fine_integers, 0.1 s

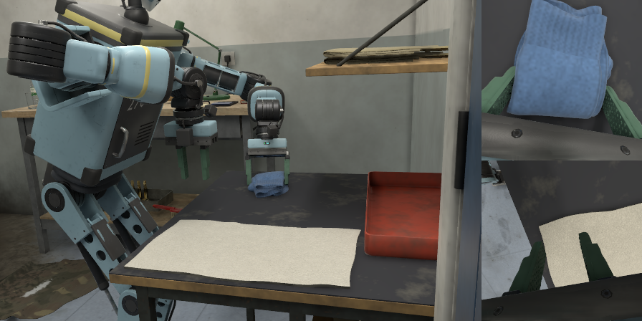R 379 -281 900, 1 4 -100, 100 0 1, 42. L 473 12 800, 7 -38 -92, -98 -18 0, 96. Base. Camera 799 -1216 1175, -30 92 -24, 95 30 -5
37862,-28140,90037,-22019,-22100,-500,4154,47308,1209,79997,21952,-18270,4323,9617,0,0,0

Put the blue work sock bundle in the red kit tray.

37863,-28141,90036,-22019,-22099,-501,4154,47300,1214,80007,21974,-18250,4339,8617,-2,5,1
